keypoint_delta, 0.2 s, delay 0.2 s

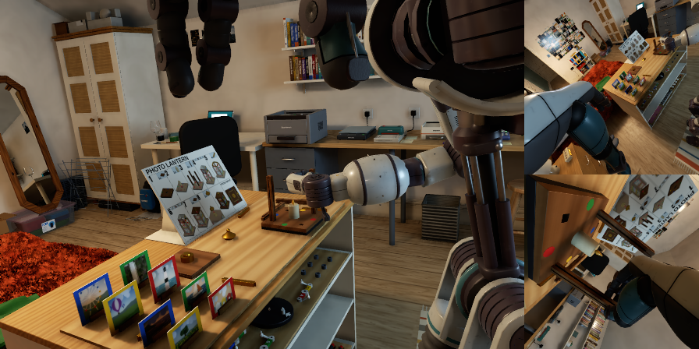R 141 386 1389, 47 -2 88, -88 6 47, 13, tips 21 40 153, 33 74 154, 8 73 155. L -5 -4 255, 0 100 0, 59 0 -81, 119, tips 22 14 152, 30 -130 154, 6 -130 154. Base. Camera 568, -2 25 97, 100 8 0

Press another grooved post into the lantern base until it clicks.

R500504500489502506511500494t505526491i498486495m499487494 L500499500 B500500500
